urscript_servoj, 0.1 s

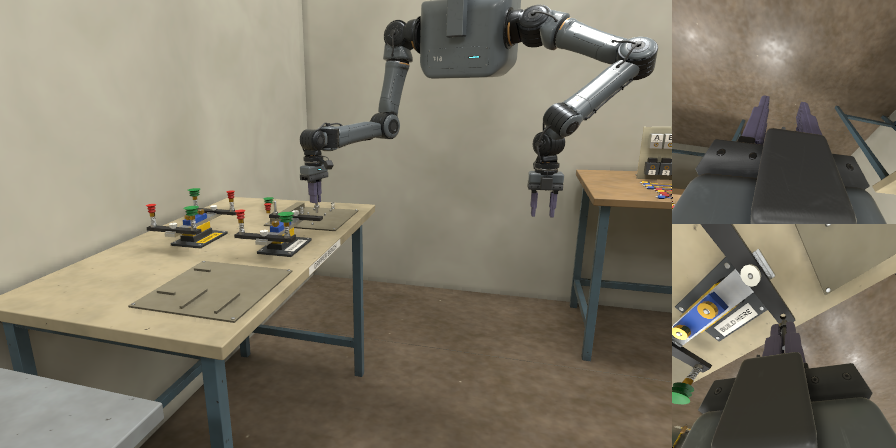R joints 10 2 16 82 -8 -92 90, 479 -353 137, 0 1 -100, -99 13 0, 9. L joints 38 69 -80 108 -54 -27 135, 301 371 137, 0 0 -100, 30 -96 0, 41. Torso joints 704. Base. Camera 1864 683 544, -79 -54 -28, -56 83 -3
servoj([0.1771, 0.0369, 0.2750, 1.4275, -0.1431, -1.6137, 1.5655]) # right
rq_move(231) # right
servoj([0.6546, 1.2075, -1.4040, 1.8770, -0.9481, -0.4791, 2.3561]) # left
rq_move(143) # left
set_torso([0.704])
set_base([0.000, 0.000, 0.0000])

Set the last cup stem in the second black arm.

servoj([0.1799, 0.0394, 0.2761, 1.4152, -0.1426, -1.6045, 1.5635]) # right
rq_move(255) # right
set_base([0.000, 0.000, 0.0002])
